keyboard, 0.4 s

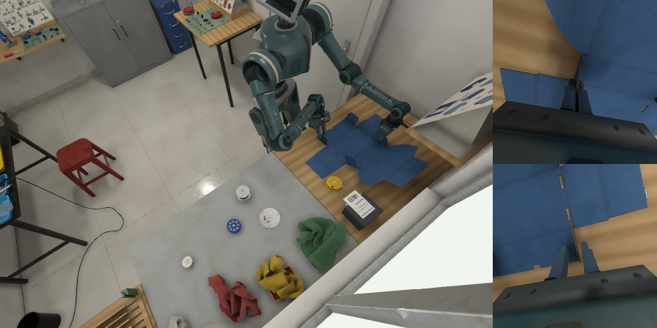R 302 1055 789, 25 90 -35, -83 1 -56, 24. L 603 1054 739, 0 100 0, -82 0 -57, 2. Base. Camera 1116, -9 86 51, 99 11 0

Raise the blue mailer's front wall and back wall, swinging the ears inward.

R> d1 f5 s1 x9 L> x2
